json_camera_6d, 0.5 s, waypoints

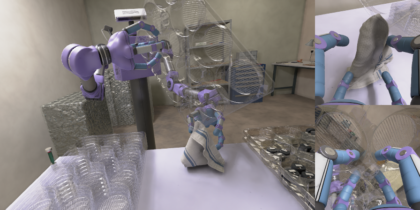R -3 -225 588, 88 -32 36, 46 33 -82, 51, tips 0 -36 179, 35 0 178, 0 35 178, -35 0 178. L 194 137 654, -33 65 -69, -83 -55 -12, 109, tips 0 65 179, 64 0 179, 0 -64 179, -64 0 179. Camera 462, -11 -95 -29
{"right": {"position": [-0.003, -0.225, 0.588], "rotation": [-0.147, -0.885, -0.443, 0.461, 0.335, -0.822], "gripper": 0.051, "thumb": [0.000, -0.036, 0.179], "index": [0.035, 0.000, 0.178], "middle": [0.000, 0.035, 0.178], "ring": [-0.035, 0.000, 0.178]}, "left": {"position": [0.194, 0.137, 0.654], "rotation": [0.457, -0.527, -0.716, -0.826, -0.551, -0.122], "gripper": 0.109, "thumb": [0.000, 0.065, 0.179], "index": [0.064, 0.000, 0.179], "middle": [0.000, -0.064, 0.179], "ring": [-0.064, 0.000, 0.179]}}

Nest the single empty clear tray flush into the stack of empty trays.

{"right": {"position": [-0.003, -0.225, 0.588], "rotation": [-0.152, -0.888, -0.433, 0.461, 0.324, -0.826], "gripper": 0.037, "thumb": [0.000, -0.027, 0.175], "index": [0.022, -0.003, 0.174], "middle": [0.005, 0.023, 0.173], "ring": [-0.023, 0.003, 0.174]}, "left": {"position": [0.172, 0.163, 0.627], "rotation": [0.456, -0.527, -0.717, -0.829, -0.545, -0.127], "gripper": 0.042, "thumb": [0.000, 0.031, 0.170], "index": [0.019, 0.000, 0.164], "middle": [0.000, -0.019, 0.164], "ring": [-0.019, 0.000, 0.164]}}
